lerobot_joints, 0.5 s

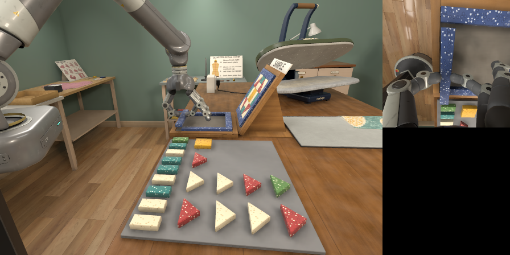R joints -38 37 -16 97 -3 55 27, 583 247 51, 2 -1 -100, 91 -42 2, 18, tips 0 -22 158, 30 108 170, 0 18 160, -30 107 170. Torso joints 791. Base. Camera 365 -609 340, 26 89 -36, 95 -30 -4
{"j1.pos": -38.1, "j2.pos": 37.2, "j3.pos": -16.3, "j4.pos": 96.6, "j5.pos": -2.8, "j6.pos": 55.3, "j7.pos": 26.8, "grip.pos": 12, "thumb_x.pos": 0.0, "thumb_y.pos": -22.5, "thumb_z.pos": 157.9, "index_x.pos": 30.3, "index_y.pos": 107.9, "index_z.pos": 169.6, "middle_x.pos": 0.0, "middle_y.pos": 18.4, "middle_z.pos": 160.4, "ring_x.pos": -30.3, "ring_y.pos": 107.5, "ring_z.pos": 169.8, "t1.pos": 791.1, "forward.pos": 0.0, "left.pos": 0.0, "turn_left.pos": 0.0}

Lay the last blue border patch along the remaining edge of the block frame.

{"j1.pos": -38.9, "j2.pos": 38.0, "j3.pos": -16.6, "j4.pos": 95.8, "j5.pos": -1.9, "j6.pos": 55.3, "j7.pos": 27.0, "grip.pos": 2, "thumb_x.pos": 0.0, "thumb_y.pos": -20.7, "thumb_z.pos": 156.6, "index_x.pos": 30.3, "index_y.pos": 107.7, "index_z.pos": 169.1, "middle_x.pos": 0.0, "middle_y.pos": 13.9, "middle_z.pos": 158.2, "ring_x.pos": -30.3, "ring_y.pos": 107.1, "ring_z.pos": 170.0, "t1.pos": 790.5, "forward.pos": 0.2, "left.pos": 0.0, "turn_left.pos": 0.0}
